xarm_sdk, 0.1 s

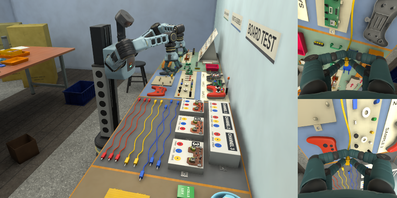R 462 -227 118, 13 -13 -98, 98 -12 15, 0, tips 19 -4 109, 19 8 109, -19 13 129, -19 -11 130. L 471 221 119, 9 13 -99, -97 -20 -11, 0, tips 19 4 109, 19 -8 109, -19 -14 130, -19 10 130. Base. Camera 602 -1496 539, -21 88 -43, 97 22 -1
right.set_servo_cartesian([461.6, -227.1, 118.3, 171.5, 6.4, 82.2])
right.set_gripper_position(0)
right.move_thumb(18.6, -4.2, 109.3)
right.move_index(18.6, 8.2, 109.1)
right.move_middle(-18.6, 12.7, 129.2)
right.move_ring(-18.6, -10.9, 129.7)
left.set_servo_cartesian([471.1, 220.7, 118.8, -173.4, 6.0, -77.4])
left.set_gripper_position(0)
left.move_thumb(18.6, 4.2, 109.2)
left.move_index(18.6, -8.2, 109.3)
left.move_middle(-18.6, -13.6, 130.0)
left.move_ring(-18.6, 10.1, 129.9)
base.move(0.0, 0.0, 0.0)

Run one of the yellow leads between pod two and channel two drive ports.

right.set_servo_cartesian([456.5, -221.2, 162.8, 167.5, -1.5, 75.6])
right.move_thumb(18.6, -3.1, 107.6)
right.move_index(18.6, 5.2, 107.3)
right.move_middle(-18.6, 3.4, 125.2)
right.move_ring(-18.6, -1.1, 125.0)
left.set_servo_cartesian([463.9, 214.6, 164.3, -170.5, -2.0, -71.8])
left.move_thumb(18.6, 3.2, 107.9)
left.move_index(18.6, -5.5, 107.7)
left.move_middle(-18.6, -4.4, 126.8)
left.move_ring(-18.6, 1.5, 126.9)
base.move(-0.1, 0.0, 0.0)
